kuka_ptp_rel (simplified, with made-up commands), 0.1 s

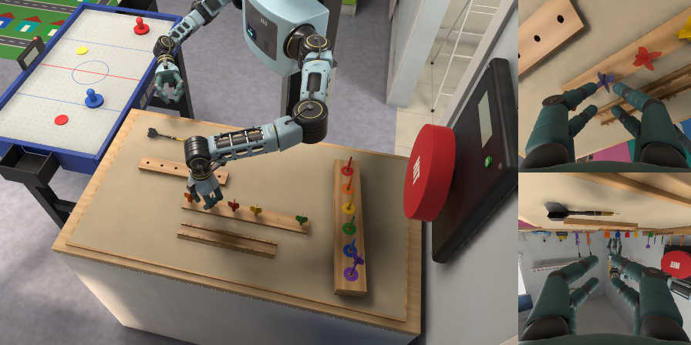R joints 7 45 -25 117 -76 39 30, 452 -51 121, 33 92 -19, -94 34 0, 15, tips 18 -16 131, 19 16 131, -19 16 131, -19 -16 131. L joints 92 57 -97 79 92 -85 -55, 537 368 87, 0 0 -100, -23 97 0, 20, tips 19 18 131, 19 -18 131, -19 -18 131, -19 18 131. Torso joints 644. Base. Camera 753 1015 1142, -31 -50 -81, -85 53 0

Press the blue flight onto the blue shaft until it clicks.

R: GRIP(15.5)
L: PTP_REL {A1 -0.92, A2 -0.22, A3 -0.12, A4 -0.32, A5 -0.27, A6 0.97, A7 -0.05}
L: GRIP(19.9)
